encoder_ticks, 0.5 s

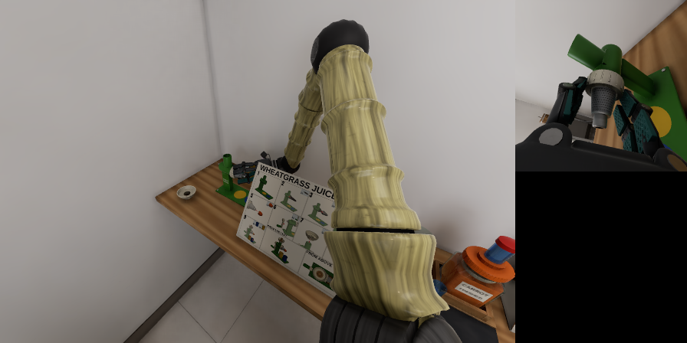R joints 137 32 -24 105 82 -75 99, 724 -444 134, 59 78 -22, 8 -33 -94, 57. Torso joints 650. Base. Head -39 34. Camera 119 -59 636, 64 -52 -57, -63 -78 0
3604,2408,1779,3245,2980,1196,3172,57,650,0,0,2048,1602,2439

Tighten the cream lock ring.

3518,2534,1900,3206,3012,1027,3453,47,649,0,0,2048,1603,2439
